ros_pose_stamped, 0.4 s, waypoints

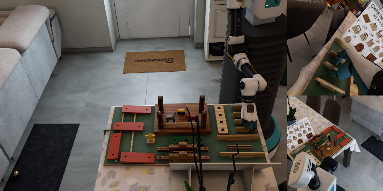R 518 -274 49, -1 0 -100, 97 -24 -1, 21, tips 15 29 124, 24 65 125, 7 65 125, -10 40 66, -21 39 59. Base. Camera 1486 -908 1254, -75 8 -66, 18 98 -9
pose: {position: {x: 0.5184, y: -0.2739, z: 0.0492}, orientation: {x: -0.787, y: -0.617, z: 0.004, w: 0.005}}
gripper: {position: 0.0207}
thumb: {thumb_x: 0.0147, thumb_y: 0.0291, thumb_z: 0.1244}
index: {index_x: 0.0237, index_y: 0.0646, index_z: 0.1253}
middle: {middle_x: 0.0065, middle_y: 0.0650, middle_z: 0.1255}
ring: {ring_x: -0.0096, ring_y: 0.0397, ring_z: 0.0656}
little: {little_x: -0.0215, little_y: 0.0388, little_z: 0.0591}
base: {forward: 0.0000, left: 0.0000, turn_left: 0.000}

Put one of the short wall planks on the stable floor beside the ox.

pose: {position: {x: 0.5186, y: -0.2740, z: 0.0410}, orientation: {x: -0.787, y: -0.617, z: 0.003, w: 0.004}}
gripper: {position: 0.0146}
thumb: {thumb_x: 0.0147, thumb_y: 0.0351, thumb_z: 0.1244}
index: {index_x: 0.0237, index_y: 0.0596, index_z: 0.1253}
middle: {middle_x: 0.0065, middle_y: 0.0600, middle_z: 0.1255}
ring: {ring_x: -0.0097, ring_y: 0.0401, ring_z: 0.0650}
little: {little_x: -0.0213, little_y: 0.0388, little_z: 0.0591}
base: {forward: 0.0001, left: 0.0002, turn_left: 0.000}
